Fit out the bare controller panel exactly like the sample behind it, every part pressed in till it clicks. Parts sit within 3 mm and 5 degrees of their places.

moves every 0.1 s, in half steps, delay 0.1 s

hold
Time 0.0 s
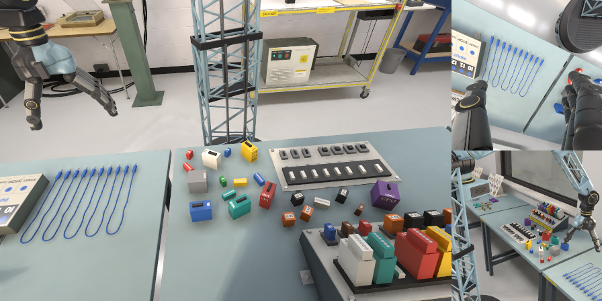C543 R398580374500600500590500544152t500408676i530590678m500590678r470590678e419423448

R500498500
hold
Re502502502
hold
Re502504504
Re502504506
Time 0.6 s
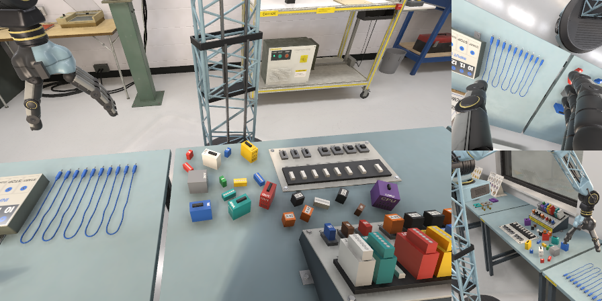C543 R398580374500600500590500544152t500408676i530590678m500590678r470590678e419424448

Re502508508
Re504508508
Re504508508
Re504508510
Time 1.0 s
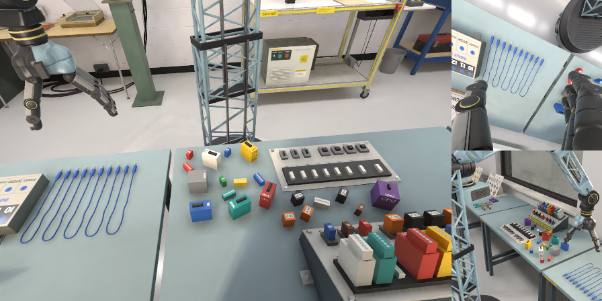C543 R398580374500600500590500544152t500408676i530590678m500590678r470590678e420425449

R500498500e505510512
Re507512512
Re507512512
Re507512514
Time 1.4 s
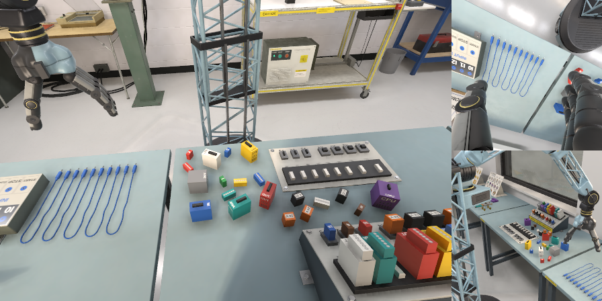C543 R398580374500600500590500544152t500408676i530590678m500590678r470590678e421427451

Re507516514
Re509518516
Re511518516
R500498500e511518516
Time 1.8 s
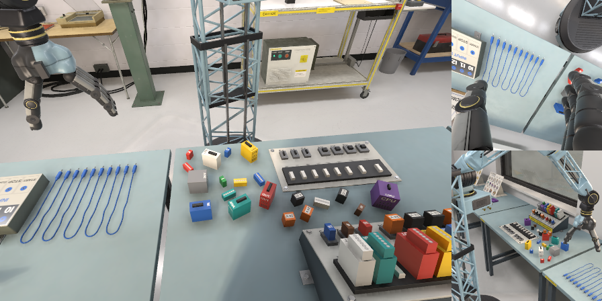C543 R398580374500600500590500544152t500408676i530590678m500590678r470590678e422430454

R500498500e509520516
Re509520516
Re511520516
Re511520514
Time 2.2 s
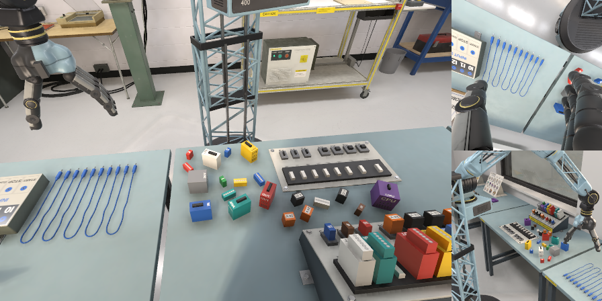C543 R398579374500600500590500544152t500408676i530590678m500590678r470590678e424433457

Re511520514
Re511522514
Re511522514
Re511522514
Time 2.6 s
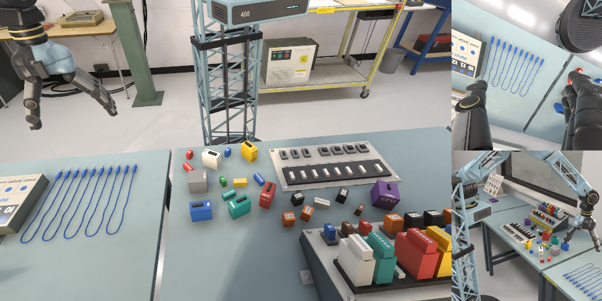C543 R398579374500600500590500544152t500408676i530590678m500590678r470590678e427437460

Re511522514
Re511524514
Re513524513
Re513526513
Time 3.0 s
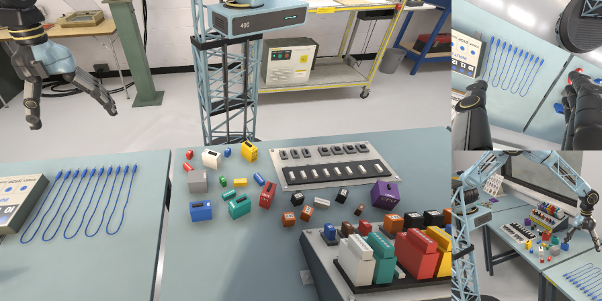C543 R398579374500600500590500544152t500408676i530590678m500590678r470590678e429442463

Re513526513
Re513526511
Re513526511
R500500500e513526511
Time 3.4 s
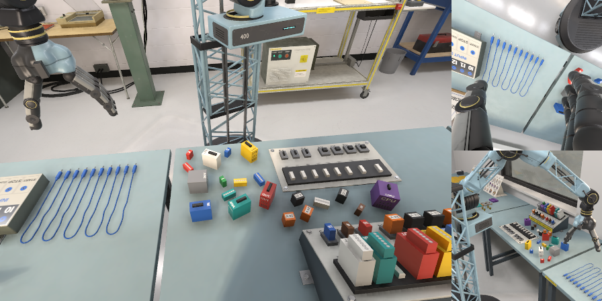C543 R398579374500600500590500544152t500408676i530590678m500590678r470590678e432447465

Re511528512
Re513528511
Re513528511
Re512528509
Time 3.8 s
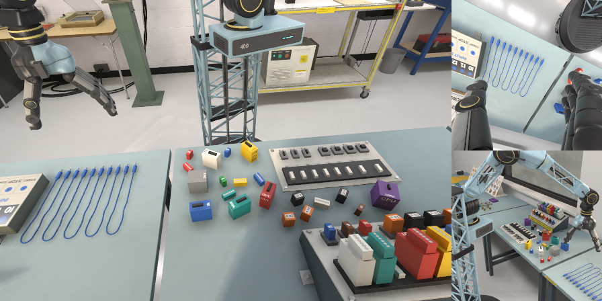C543 R397579375500600500590500544152t500408676i530590678m500590678r470590678e434452468

Re512528509
Re512528509
Re510526510
R500502500e508524508
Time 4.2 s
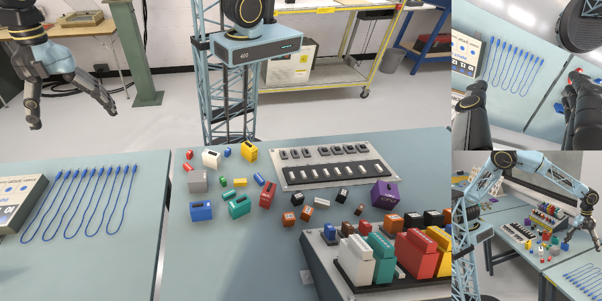C543 R398579374500600500590500544152t500408676i530590678m500590678r470590678e437457470

R500502500e508520506
Re506518504
Re506514504
Re504514504
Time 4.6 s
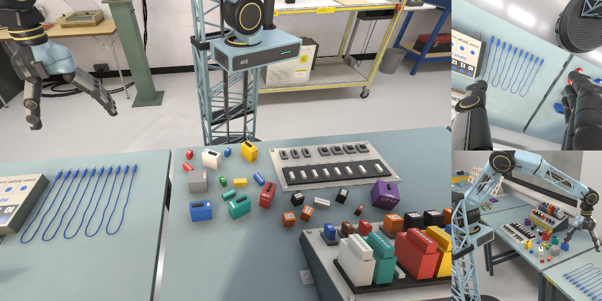C543 R398579374500600500590500544152t500408676i530590678m500590678r470590678e439461471

hold
Re502510502
hold
Re502508502
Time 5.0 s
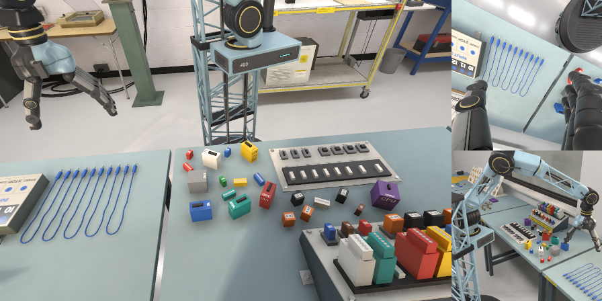C543 R398580374500600500590500544152t500408676i530590678m500590678r470590678e439463472

R500500500
hold
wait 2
Ri500506497r500506497
Ri500517492r500517492
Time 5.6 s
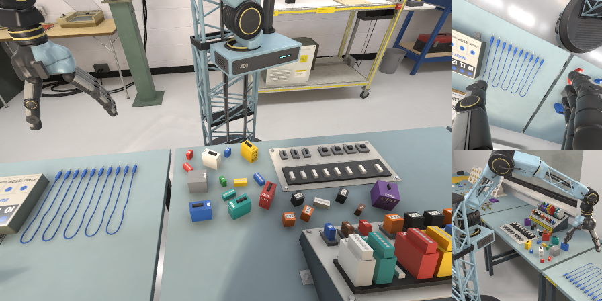C543 R398580374500600500590500544152t500408676i530590678m500590678r470590678e440464472

Ri500524487r500524487
Ri500526483r500526483
Ri500518486r500518486
hold
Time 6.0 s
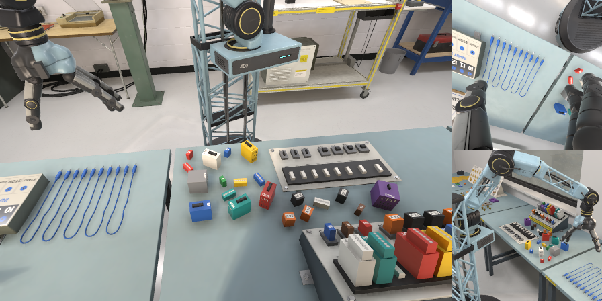C543 R398580374500600500590500544152t500407676i530614665m500590678r470614665e440464472

hold
hold
R518504503500506500500t500502500m500499500
R536510506500512500500t500505500i500501500m500495500r500501500
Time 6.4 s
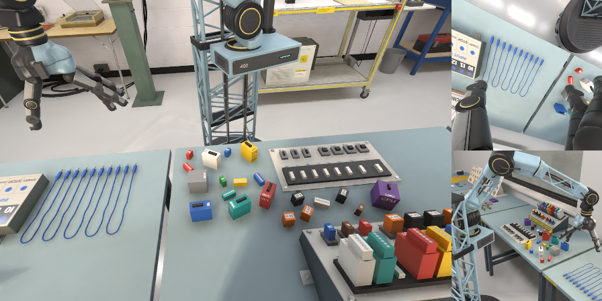C543 R398580374500600500590500544152t500407676i530624657m500590678r470624657e440464472

R563518511500520500500t500508500m500492500
R581524516500526500500t500510500m500490500
R599530519500532498500t500510499m500490499
R609530521500534498500t500509499m500490499
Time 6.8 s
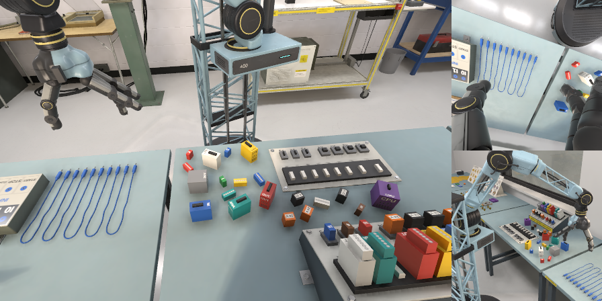C543 R408583377500600500595500532142t500416676i530625656m500581679r470625656e445460472

R611532523502536498500t500507500m500490500
R611534521502536498500t500506500m500490500
R611534521500536498500t500507500m500490500
R611534521500536498500t500507500m500489500
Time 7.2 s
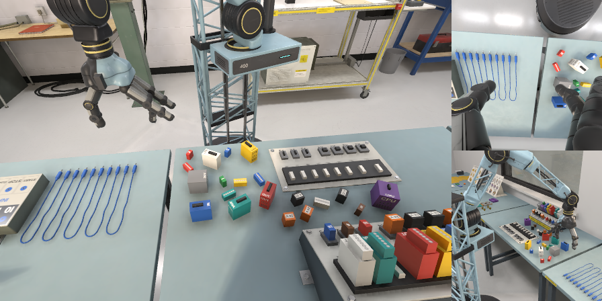C543 R430590381501600500600499507119t500426676i530625657m500568678r470625657e457453471

R611532521500536498500t500508500m500489500e546482492
R611534521500536498500t500508500m500489500
R609534521500534498500t500509500m500489500
R611534521500534498500t500509499m500495500
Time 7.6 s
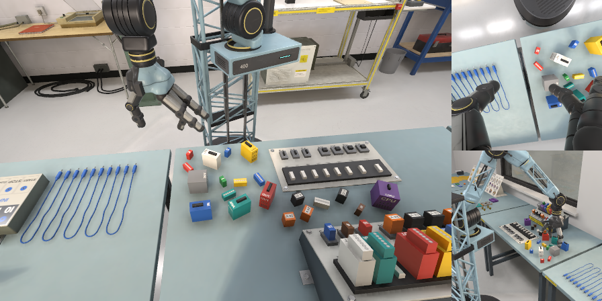C543 R453597385501600499598499482097t500434676i530625657m500554678r470625657e467449469

R611534521500536498500t500509499m500495500
R611534521500536496500t500509500
R609532521500536498500t500509500
R609532521500534498500t500502500m500494499
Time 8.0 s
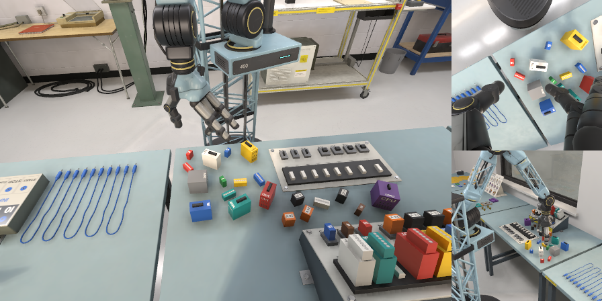C543 R475604389502600499590498457080t500444676i530625657m500547678r470625657e478446465

R609534521500534498500t500511499i500497503m500478496r500497503
R607534521498534498500t500502500i500499500m500501500r500499500e543500474
R601532519498532498500t500503500i500500499r500500499e541502472
R593532518498530498500i500502498r500502498e543504470
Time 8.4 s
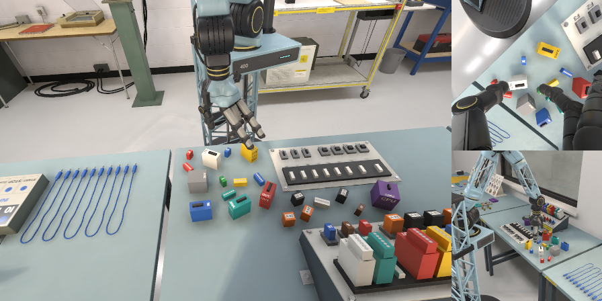C543 R497611394502600498577497437059t500452675i530623659m500535676r470623659e488446459

R577530514500526498500
R561526511500520498500
R540520508500514498500
R526516505500508498500
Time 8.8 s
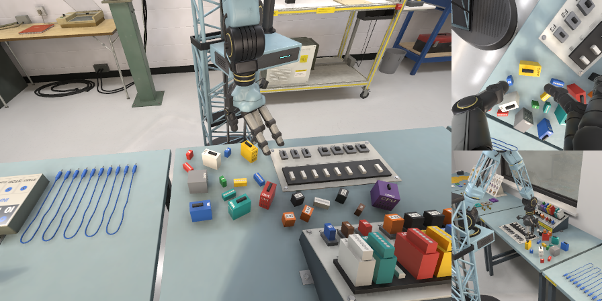C543 R513617397502600497564496423071t500452676i530625657m500546678r470625657e497447453

R516514503500504500500
R508514502
R504512502
R500508500
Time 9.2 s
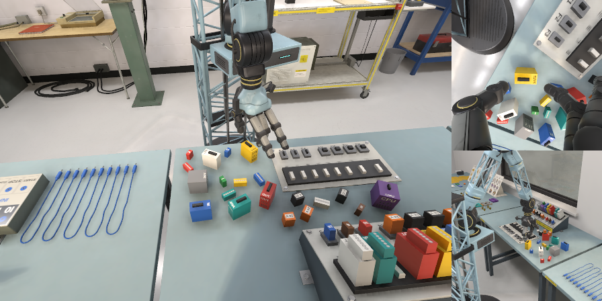C543 R517620397502600497561496421071t500452676i530625657m500546678r470625657e500448450

R498504500
R500504500
hold
hold
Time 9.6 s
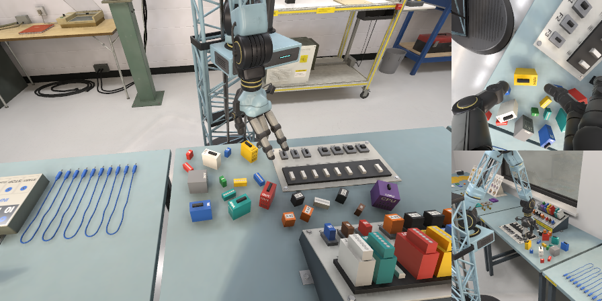C543 R517621397502600497561496421071t500452676i530625657m500546678r470625657e500448449

hold
R500506500t500502500m500498500
R500514500500502500500t500505500i500498502m500492500r500498502
R500524500t500501500i500500501m500499500r500500501
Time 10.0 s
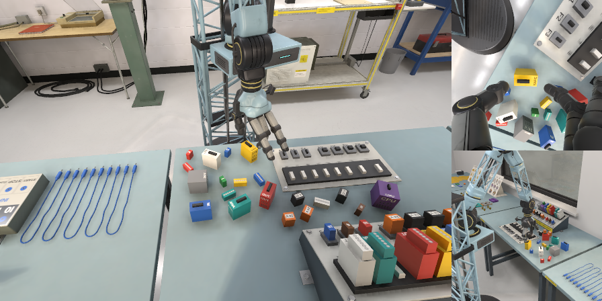C543 R517622397502600497561496421069t500452676i530625657m500545678r470625657e500449448

R500528502t500505500i500499501m500494500r500499501
R500532502t500500501i500500499m500502500r500500499
R500532500498500498500t500499500i500501499r500501499
R500530500t500499500i500504496r500504496
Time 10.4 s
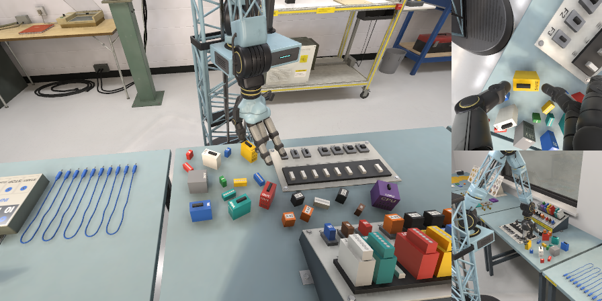C543 R517628397502600497560496420063t500455676i530621660m500541678r470621660e501452443

R498526502t500499500i500503497r500503497
R500518500i500504496r500504496
R500510500
R500504500
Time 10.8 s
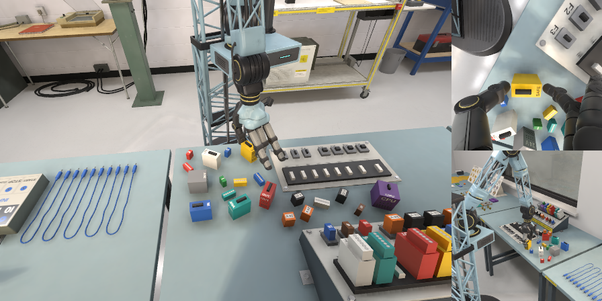C543 R517633397503600496560495420066t500454676i530621660m500543678r470621660e502455438

hold
hold
hold
Rt500502500i500503497m500499500r500503497
Rt500505500m500495500
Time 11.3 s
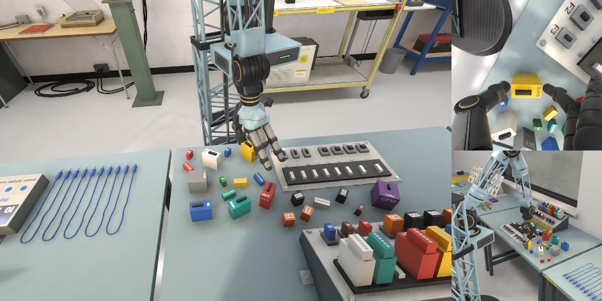C543 R517633398503600496560495420066t500454676i530622660m500543678r470622660e502455437

Rt500505500m500492500
Rt500505500m500495500
Rt500505500m500495500
Rt500506499i500503497m500492499r500503497
Rt500518495i500500499m500472492r500500499
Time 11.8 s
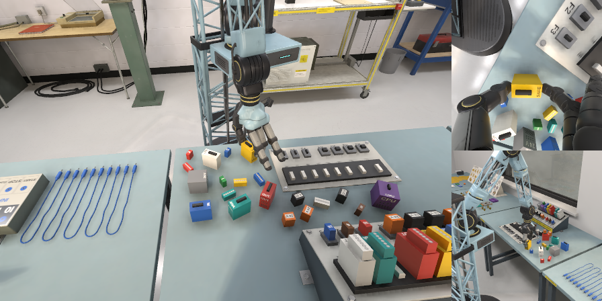C543 R517633398503600496560495420055t500459676i530621660m500538678r470621660e502455437

Rt500530490i500497503m500456482r500497502
R500496500t500533489i500494504m500452479r500495504
R500478500i500494504m500453480r500495504
R506458498500494500500t500530490i500493505m500455481r500497502
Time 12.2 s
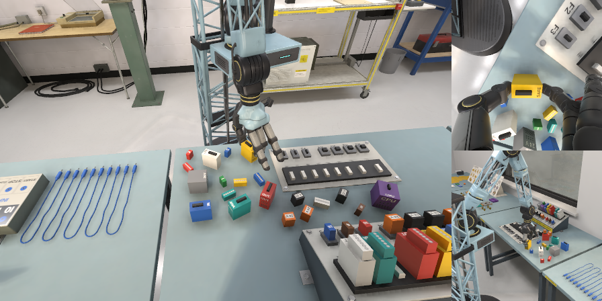C543 R517633398503600496560495420051t500461675i530614666m500536677r470612667e502455437

R524454493500474500500t500529491i500492505m500457483r500497502
R545464486500450500500t500528491i500492505m500458483
R561478479502434500500t500528492i500493504m500458484r500497502
R567484477500430500500i500493504m500459484r500497502
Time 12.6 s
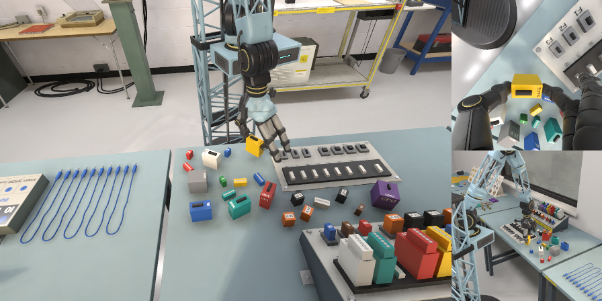C543 R523625396504600497577495436051t500461675i530605671m500536678r470609670e500451444

R569490479500428500500t500527492
R569492479500428500500i500496502
R569494479500428500500i500497501
R567494477500428498500
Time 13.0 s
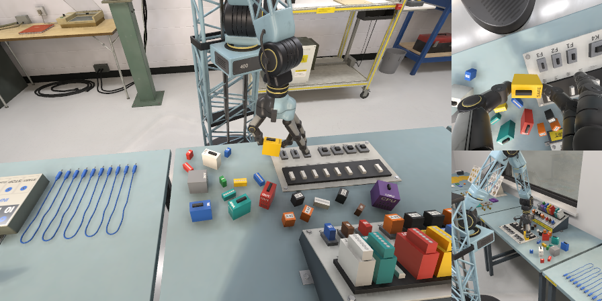C543 R535623392504600499597496475051t500461675i530600675m500536678r470607671e500453440

R569496479500428498500i500497501r500499500
R569494477500430500500
R569494479500430500500i500498501r500498501e490532460
R569494479500428498500r500495502
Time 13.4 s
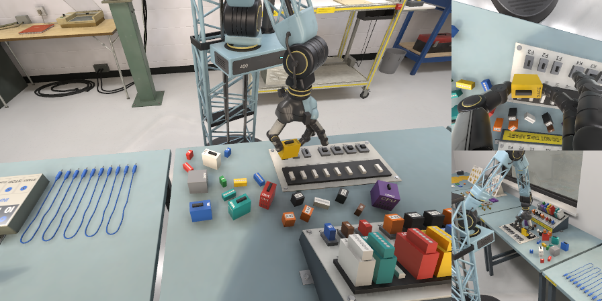C543 R551622387504600501595496532051t500461675i530596676m500536678r470605672e498458434

R567496477500428498500
R567496477500430500500i500499500r500495502
R571496479500430500500r500494502
R569496481500430500500
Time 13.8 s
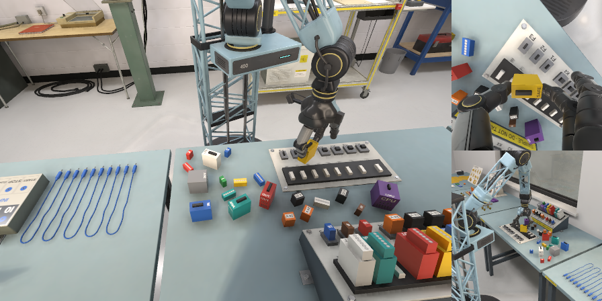C543 R565621383502600504568496574051t500461675i530594676m500536678r470599674e497466425

R569496479500428498500
R569498479498428498500
R565500479498432498500
R559502483498438500500e514546459
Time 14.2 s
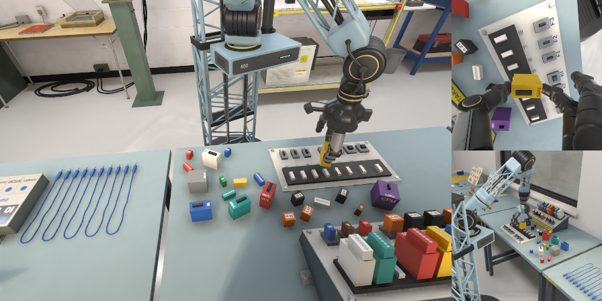C543 R578620379501600504523496597051t500461675i530594676m500536678r470595676e499474416

R545504486500452500500e512540465
R532508490500468500500e511530475
R518508495500482500500
R510510500
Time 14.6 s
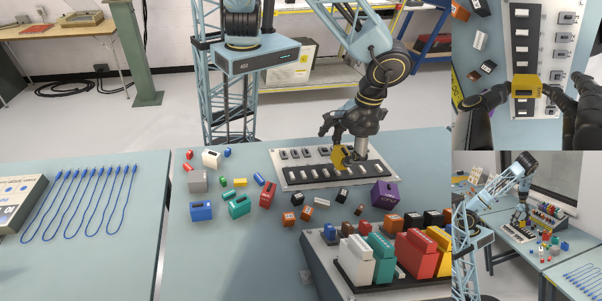C543 R587621376500600504492496600051t500461675i530594676m500536678r470595676e501482409

R502508498
R500508500
R500506500
R500504500
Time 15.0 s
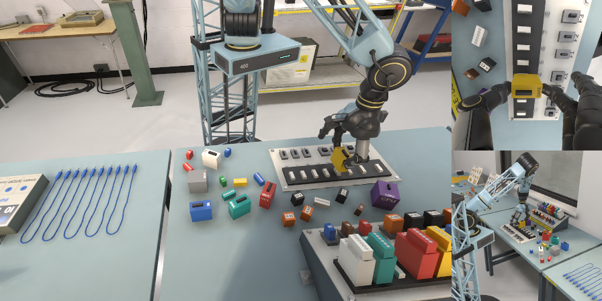C543 R588623376499600504491496599051t500461675i530594676m500536678r470595676e502484408

R500504500
hold
R500500502500498500500
hold
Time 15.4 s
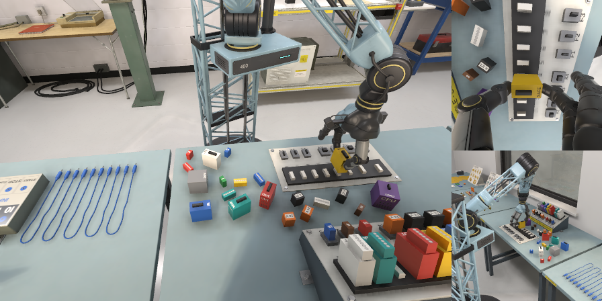C543 R588624376500600504491496599051t500461675i530594676m500536678r470595676e503484407

hold
R500500500
hold
R500504500
R498514498502500500500
R498518498
